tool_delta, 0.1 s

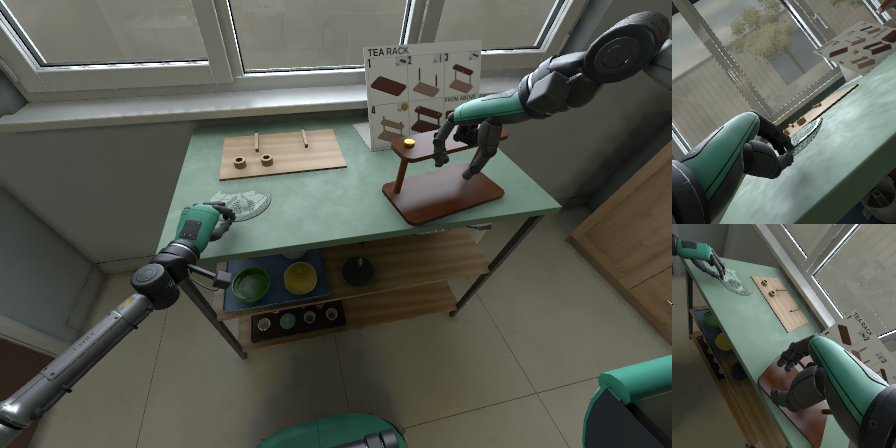R 213 265 378, 0 100 1, -64 -1 76, 35, tips 14 22 125, 24 71 126, 6 71 126, -10 40 66, -21 39 59. L -246 466 423, 10 69 72, -11 73 -68, 0, tips 15 -40 124, 24 -52 125, 7 -52 125, -10 -40 63, -21 -39 57. Base. Head -11 41. Camera 495, 2 75 67, 100 -2 0

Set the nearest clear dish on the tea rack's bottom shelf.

R500500500500500500501t500499500i500500500m500500500r500500500l500500499 L500491491500500500500t506461477i496518491m498520487r500500498l501499498 B500500500
